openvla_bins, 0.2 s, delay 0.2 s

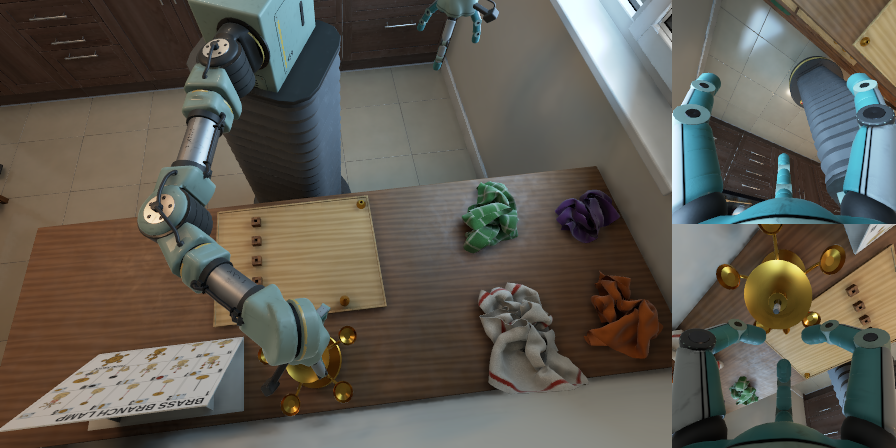R -55 236 655, 4 39 92, -47 -80 36, 43, tips 0 -30 132, 26 15 133, -25 15 133. L 277 -464 828, 2 39 92, -34 87 -36, 142, tips 0 82 147, 71 -41 147, -71 -41 147. Base. Camera 1010, -2 -39 -92

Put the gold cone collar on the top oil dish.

139 101 155 128 128 128 78 128 128 128 128 128 128 128 128 128 128 128 128 128 128 128 255 128 128 128 128 128 128 128 128 128 128 128 128
